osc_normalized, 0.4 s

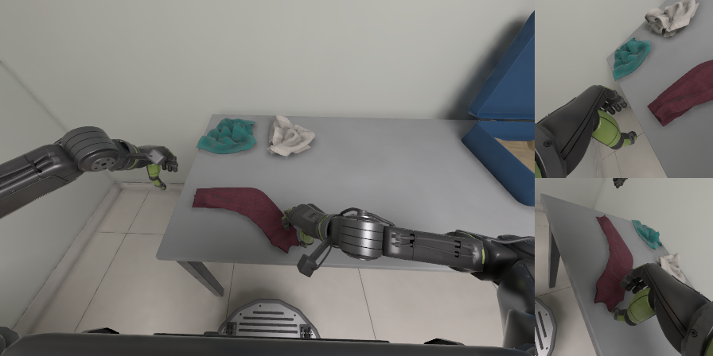R 325 -68 824, 5 6 -100, 80 60 8, 44, tips 15 17 125, 21 76 126, 4 76 125, -13 77 122, -27 79 110. L 459 302 899, 0 0 -100, -100 9 0, 51, tips 15 -14 124, 21 -80 125, 4 -80 125, -13 -80 122, -28 -83 110. Base. Head 1 50. Camera 98 3 1332, 64 2 -77, 3 -100 0

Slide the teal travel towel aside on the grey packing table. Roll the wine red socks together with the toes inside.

[-0.008, 0.074, -0.102, 0.000, 0.000, 0.000, 0.09, 0.000, 0.000, 0.000, 0.000, 0.000, 0.000, 0.000, 0.000, 0.000, 0.000, 0.000, 0.000, 0.000, 0.000, 0.000, 0.000, 0.000, 0.000, 0.000, 0.000, 0.000, -0.08, 0.000, 0.000, 0.000, 0.000, 0.000, 0.000, 0.000, 0.000, 0.000, 0.000, 0.000, 0.000, 0.000, 0.000, 0.000, 0.000, 0.000, 0.000, 0.000, 0.000]
